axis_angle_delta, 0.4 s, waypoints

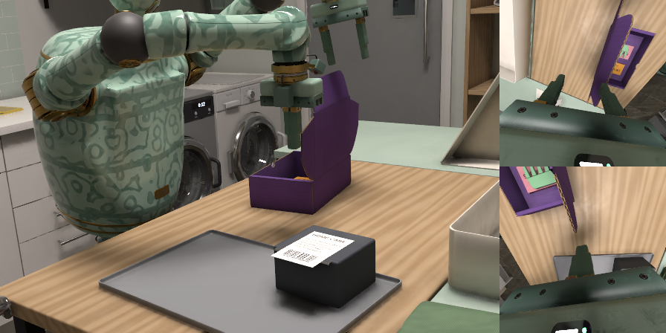R 582 -126 180, 0 2 -100, 100 -2 0, 0. L 612 98 318, 18 1 -98, -98 1 -18, 66. Base. Camera 1077 -1191 459, -47 84 -26, 88 47 -6

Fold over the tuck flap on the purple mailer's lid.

right position: 0.0 0.0 0.0
left position: -1.0 0.0 -1.9
base: 0.0 0.0 0.0
